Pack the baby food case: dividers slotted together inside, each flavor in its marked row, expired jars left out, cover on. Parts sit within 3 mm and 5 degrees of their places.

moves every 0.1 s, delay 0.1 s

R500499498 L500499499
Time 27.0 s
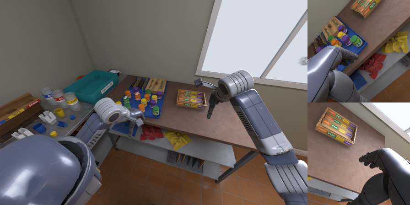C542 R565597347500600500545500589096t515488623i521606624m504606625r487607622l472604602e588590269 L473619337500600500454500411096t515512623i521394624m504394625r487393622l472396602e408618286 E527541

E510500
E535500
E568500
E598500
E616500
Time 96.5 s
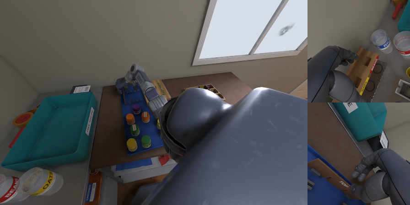C548 R435645410486594532404495473011t515534625i524560625m507560625r490540566l478539560e502605337 L362579211500600500590500456096t515512623i521394624m504394625r487393622l472396602e403574137 E444547

R501513500
R501512499
R501511499
R501506499
hold
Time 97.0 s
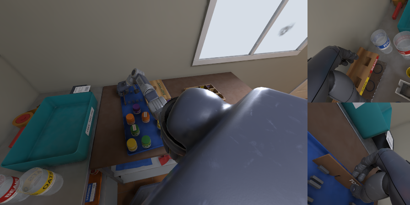C548 R436652410486594532404495473011t515534625i524560625m507560625r490540566l478539560e501606336 L362579211500600500590500456096t515512623i521394624m504394625r487393622l472396602e403574137 E444547

hold
R501500499t500505500i500496500m500496500
Ri500495500m500495500
Rt500505500i500495500m500495500
Rt500505500i500494500m500495500
Rt500505500i500495500m500495500
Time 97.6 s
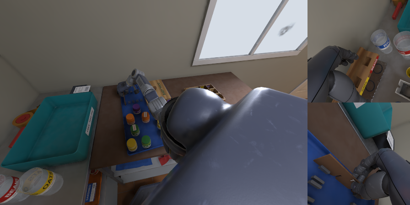C548 R436652410486594532404495473002t515539625i524555626m507555625r490540566l478539560e501606336 L362579211500600500590500456096t515512623i521394624m504394625r487393622l472396602e403574137 E444547

Rt500505498i499498499m500498499
Rt501513495i498495497m499496497r500501498l501500498
R501499500t502520491i498492496m499493495r500500497
R500492499t502520491i498491496m499492495r500500497l501500497
R500483499t502519492i498490496m499490495r500500497
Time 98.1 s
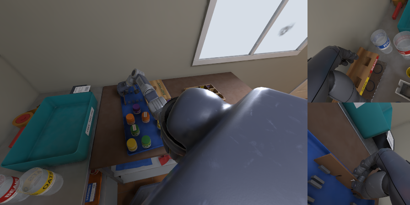C548 R436652410486594532404495473000t515541624i524554625m506554625r490540564l479539558e501606336 L362579211500600500590500456096t515512623i521394624m504394625r487393622l472396602e403574137 E444547

R501472499r500500497l501500498
R501463500r500500497l500500498
R501461500i497490496r500500497l500500498
R501464499
R501472499r500501497l500501498
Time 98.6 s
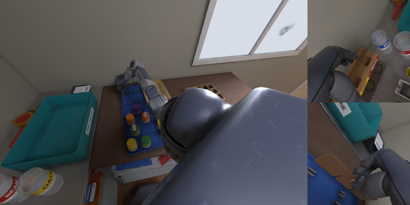C548 R435635410486594532404495473000t515541624i524554625m506554625r490540560l479540554e502604338 L362579211500600500590500456096t515512623i521394624m504394625r487393622l472396602e403574137 E444547

R501481499
R501491500
R501497500r500501499l500501498
hold
hold
Rr499501499 B498499500
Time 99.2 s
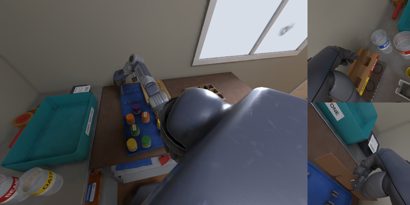C548 R435628410486594532404495473000t515541624i523554625m506554625r490541557l478541551e502601340 L362579211500600500590500456096t515512623i521394624m504394625r487393622l472396602e403574137 E444547

B491495500
B482489500
B472483500
B464478500
B457473500
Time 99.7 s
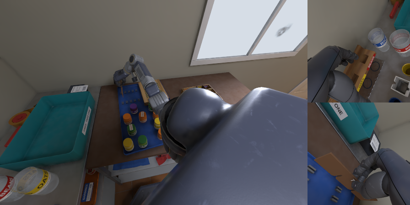C548 R437628409486594532404495473000t515541624i523554625m506554625r490542556l478541551e505602339 L363580210501600500590499456096t515512623i521394624m504394625r487393622l472396602e406574137 E444547

B452470500
B448468500
B446467500
B445466500
B445466500
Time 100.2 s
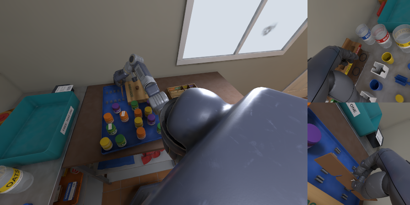C548 R436628410486594532404495473000t515541624i523554625m506554625r490542556l478541551e502602339 L362579211500600500590500456096t515512623i521394624m504394625r487393622l472396602e404574137 E444547

B447468500
B452470500
B457474500
B464478500
B472483500
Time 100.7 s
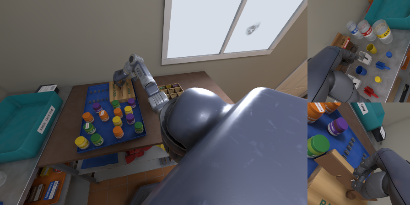C548 R435628410486594532404494473000t515541624i523554625m506554625r490542556l478541551e501601340 L361579211500600500590500456096t515512623i521394624m504394625r487393622l472396602e402574138 E444547

B481488500
B490494500
hold
hold
hold
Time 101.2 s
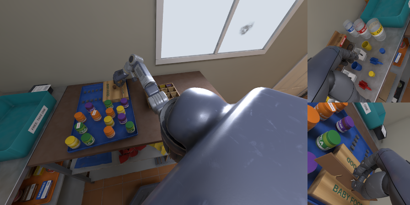C548 R435628410486594532404494473000t515541624i523554625m506554625r490542556l478541551e501601340 L361579211500600500590500456096t515512623i521394624m504394625r487393622l472396602e402574138 E444547

hold
hold
hold
hold
hold
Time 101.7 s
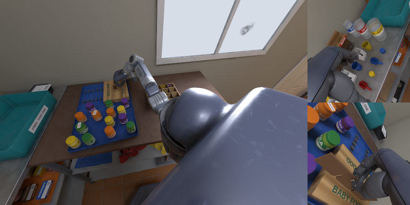C548 R435628410486594532404495473000t515541624i523554625m506554625r490542556l478541551e502601340 L362579211500600500590500456096t515512623i521394624m504394625r487393622l472396602e403574137 E444547

hold
hold
R511499499
R523499500501500500500
R536499501502501501500
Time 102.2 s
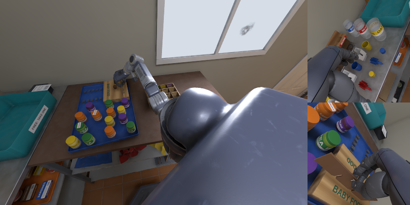C548 R437628410486594532404495473000t515541624i523554625m506554625r490542556l478541551e503602339 L362580211500600500590500456096t515512623i521394624m504394625r487393622l472396602e404574137 E444547

R546499501502501501500
R552500500502500500500
R553500501502500500500
R554500501502501501500
R554499501503501501500
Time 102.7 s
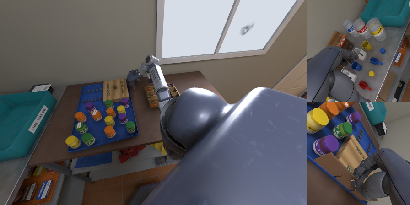C548 R461628410485592536404495474000t515541624i523554625m506554625r490542556l478541551e515609335 L362579211500600500590500456096t515512623i521394624m504394625r487393622l472396602e403574137 E444547

R554499501503501500500t501518493i498489495m500491496r500501500
R553500501502501500500
R550503501502500500500
R545507500502500500500
R528512500
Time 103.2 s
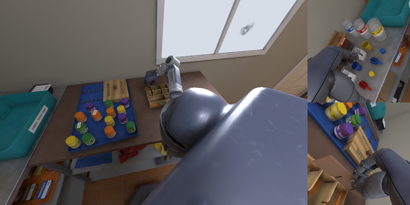C548 R490629411485590541403495475000t515540624i524552625m507554625r490543556l478541551e526612331 L362579211500600500590500456096t515512623i521394624m504394625r487393622l472396602e403574138 E444547

R512515500
R503510499
hold
hold
Rt502519492i497491496
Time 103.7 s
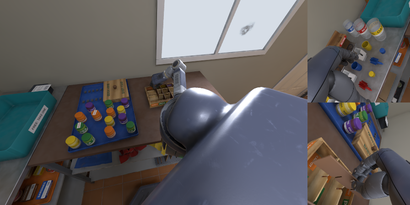C548 R498634411485590542403495475000t515540624i524552625m507554625r490543556l478541551e529613329 L362579211500600500590500456096t515512623i521394624m504394625r487393622l472396602e403574138 E444547

hold
R501501499501502501500
R502502499502503503500
R502503499502503503500
R502504498502502503500
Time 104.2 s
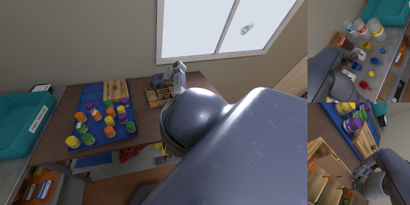C548 R498635411484589543403494477000t515541624i523553625m507554625r490543556l478541551e529614328 L362579211500600500590500456096t515512623i521394624m504394625r487393622l472396602e403574137 E444547

R502505499
R501507499
R500508498
R500508498
R501505498499501500500
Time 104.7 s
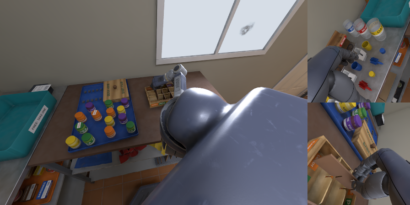C548 R499638411483588545403492479000t515541624i523553625m507554625r490543556l478541551e528617326 L362579211500600500590500456096t515512623i521394624m504394625r487393622l472396602e403574138 E444547

R501502498497501499500
R501502500496500499500
R500503502495499498500t503519493m498490495
R500504502494500498500
R500505502495500499500
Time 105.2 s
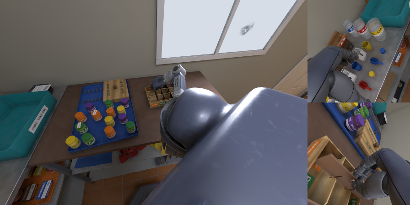C548 R499641411485590540402492480000t515541624i523553625m507554625r490543556l478541551e528615328 L362579211500600500590500456096t515512623i521394624m504394625r487393622l472396602e403574138 E444547

hold
hold
hold
R500503500500497498500
R500508500500495497500
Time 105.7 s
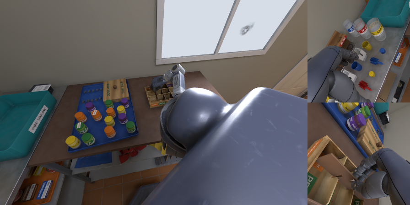C548 R499643412486592535402493479000t515541624i523553625m506553625r490543556l478541551e528613330 L362579211500600500590500456096t515512623i521394624m504394625r487393622l472396602e403574138 E444547

R500512500500496498500
R501515499
R501514499
R501511499
R501506499
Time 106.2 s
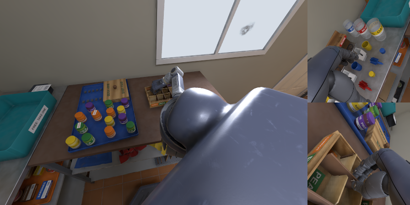C548 R499650412486593534403495475000t515541624i523553625m506553625r490543556l478541551e528612330 L362579211500600500590500456096t515512623i521394624m504394625r487393622l472396602e403574137 E444547

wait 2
R500499499t502514494i499493497m500493496
Rt501505498i500498499m500497499
Rt500499500i500501500m500501500
Rt500498500i499502500m499502500
Rt500497500i500503500m500503500
Rt500496500i500504500m500504500
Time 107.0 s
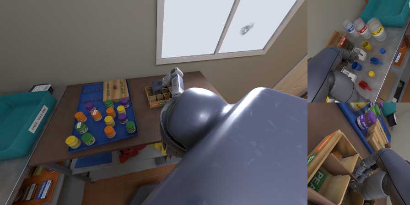C548 R499651412486593535403495475002t515538625i523555625m506555625r490543556l478541551e528613330 L362579211500600500590500456096t515512623i521394624m504394625r487393622l472396602e403574138 E444547

R501498499t500488500i500512500m500511500r500499502l500500503
R501496499t500482500i500519500m500519500r500498506l500499503
R501489499t500478500i500522500m500522500r500499504l501498506e504497502
R499479499l500499504
R494468494498503499500r500500502
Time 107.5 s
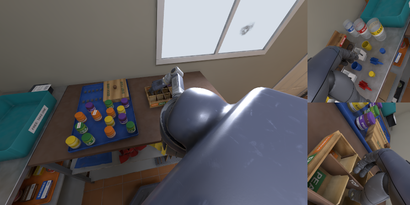C548 R499649412486593535403495475040t515520625i523575625m506575625r490541561l478540555e528612330 L362579211500600500590500456096t515512623i521394624m504394625r487393622l472396602e403574137 E444547

R486462488495507498500l500500502
R475470479494509498500r500500502
R465483470494509499500r500500502
R460492466494509499500r500500502l501500501
R460497465495508499500r500500502
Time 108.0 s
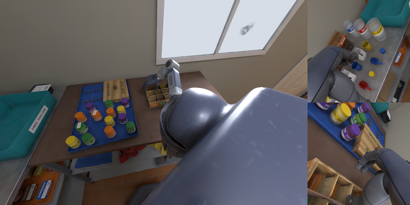C548 R488634403493596529401496487056t515511624i523582625m506582625r490541563l478540558e525616327 L362580211500600500590500456096t515512623i521394624m504394625r487393622l472396602e403574138 E444547

R460500465495508499500
R460500466494508499500r500499501
R460499466494508500500r500499501l500499501
R460499466495509500500e489509487
R460500466495509500500
